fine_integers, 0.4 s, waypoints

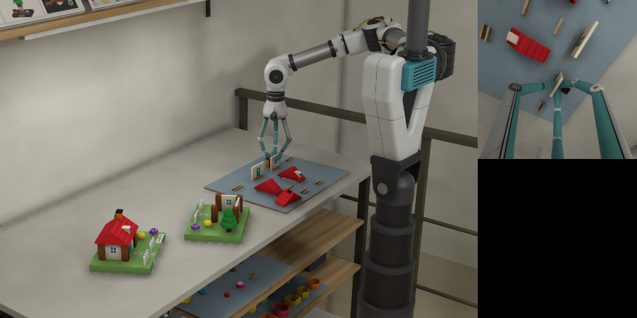R 580 -198 53, 0 0 -100, 100 9 0, 11, tips 0 -12 199, 10 6 199, -10 6 199. Base. Camera -922 1676 1001, 62 -69 -37, -75 -66 0
58000,-19820,5299,-21207,-23153,-41,1135,0,-1234,19927,1017,625,19923,-1011,637,19924,0,0,0

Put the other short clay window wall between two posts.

58006,-19823,5303,-21182,-23098,-50,495,0,-1265,19940,433,273,19946,-957,619,19924,0,-7,-1
